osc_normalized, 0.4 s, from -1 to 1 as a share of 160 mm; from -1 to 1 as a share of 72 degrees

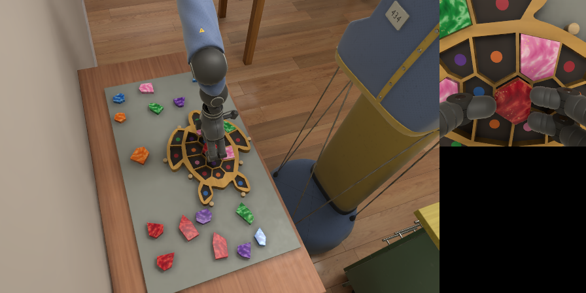R 616 -118 909, 0 3 -100, 10 99 3, 34, tips 0 -29 159, 15 27 160, -15 28 160. Camera 886 384 1813, -28 -46 -84, -91 42 8

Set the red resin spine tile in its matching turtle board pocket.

[0.003, 0.001, -0.059, 0.000, 0.000, 0.000, 0.74, 0.000, 0.000, 0.000, 0.000, 0.000, 0.000, 0.000, 0.000, 0.000]
